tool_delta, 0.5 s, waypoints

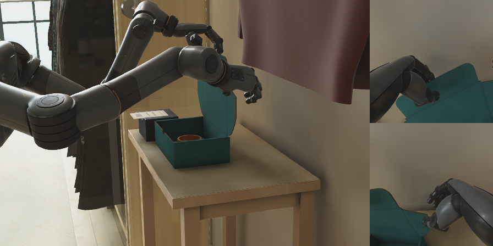R 128 290 1369, -2 63 77, 99 -7 8, 33, tips 17 22 123, 26 71 124, 6 71 124, -15 71 121. L 73 228 1561, 47 87 -13, -87 44 -23, 19, tips 17 -28 124, 25 -63 125, 6 -64 125, -14 -63 121. Base. Camera 511, -1 26 96, 100 3 0

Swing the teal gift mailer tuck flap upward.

R500500500500500500499t500500500i500500500m500499500r500500500 L500500500500500500482t500491500i499512499m500510500r501510500 B500500500
